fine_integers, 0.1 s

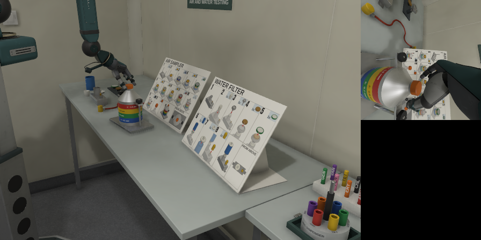R 442 -299 1042, 1 -58 -82, 100 2 0, 46, tips 15 5 125, 15 88 126, 6 43 74. Base. Camera -800 -1024 1412, 87 33 -36, 36 -93 0
44229,-29931,104171,18486,18892,-5867,4571,1546,504,12463,1517,8801,12569,624,4349,7409,0,0,0

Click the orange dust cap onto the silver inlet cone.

44234,-29935,105561,18487,18893,-5868,4558,1541,518,12465,1582,8778,12507,626,4313,7406,-26,0,-2
